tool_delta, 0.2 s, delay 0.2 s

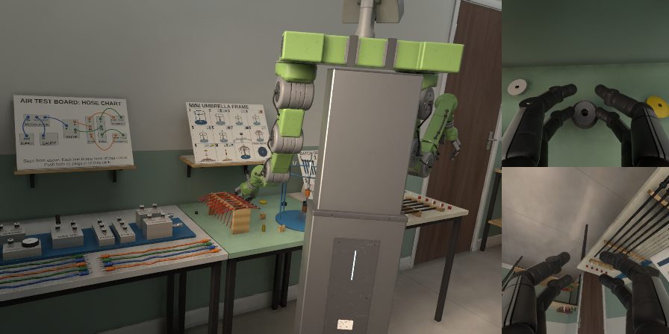R 862 261 1661, 31 88 35, -84 9 53, 39, tips 18 -28 147, 18 27 146, -18 27 146, -18 -27 146. L -3 593 1919, -33 65 68, 90 0 43, 24, tips 19 20 146, 18 -20 147, -18 -22 147, -18 22 147. Base. Camera 639, 2 22 98, 100 -7 0

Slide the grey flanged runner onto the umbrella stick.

R500500500t500500500i500501501m500501501r500499501 L499500491500500500501t500500500i500500500m500506498r500494498 B500500500
